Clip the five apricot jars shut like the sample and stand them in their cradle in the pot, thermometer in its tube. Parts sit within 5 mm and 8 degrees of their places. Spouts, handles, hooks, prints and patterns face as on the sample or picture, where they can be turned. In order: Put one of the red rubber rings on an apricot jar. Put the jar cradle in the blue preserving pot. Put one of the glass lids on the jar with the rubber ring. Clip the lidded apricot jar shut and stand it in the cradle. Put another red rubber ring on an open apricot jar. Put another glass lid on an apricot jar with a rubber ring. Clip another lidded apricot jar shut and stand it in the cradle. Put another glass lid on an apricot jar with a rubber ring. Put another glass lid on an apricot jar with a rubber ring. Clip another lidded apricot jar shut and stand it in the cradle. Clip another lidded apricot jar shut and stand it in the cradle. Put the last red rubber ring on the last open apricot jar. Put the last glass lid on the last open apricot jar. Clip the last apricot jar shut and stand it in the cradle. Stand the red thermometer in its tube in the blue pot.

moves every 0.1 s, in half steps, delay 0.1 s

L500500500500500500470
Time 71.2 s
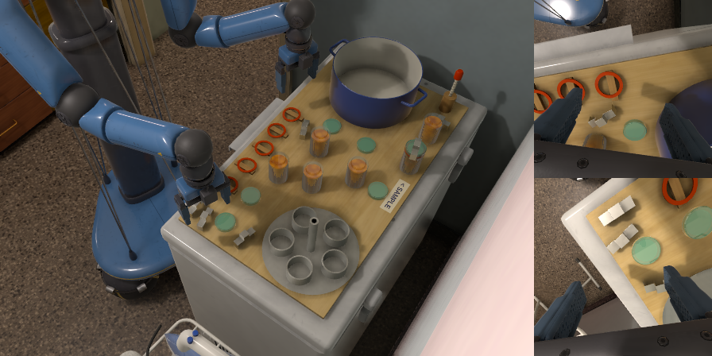C555 R462756407500600500584500554094e393708446 L519756511500600500584500554094e445722527

R492500507 L498502494497498497500
R479504518 L493508486494496494500
R457508536 L481516469496490495500
R437512551 L467526452503482503500
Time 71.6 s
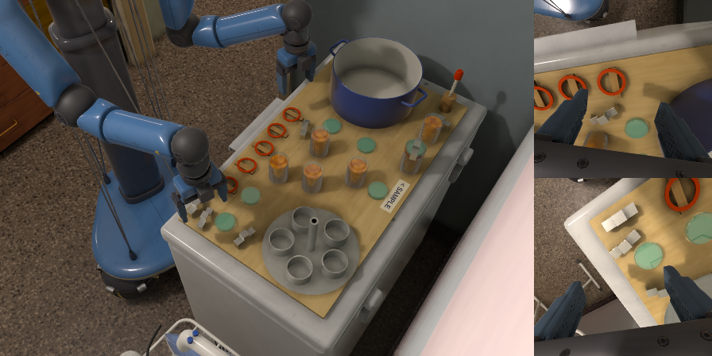C555 R459757409500600500584500554094e391710447 L518758508503600498583499556074e443722528

R424514560 L457528437505478507500
R420514562 L453526425501474504500
R419514560 L455518425500474500500
R417514559 L456508428500476500500
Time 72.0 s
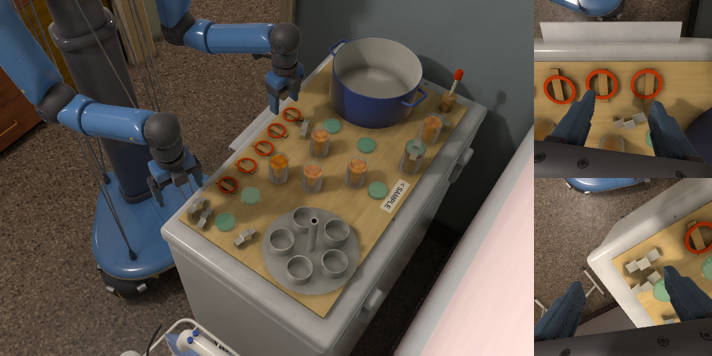C555 R443760422500600500584500554094e375718457 L509763494500600500572500570064e439722529

R413512555 L464502440498480501500
R412510552 L475500458498486501500
R409510549 L486498477498492501500
R408508545 L495498491
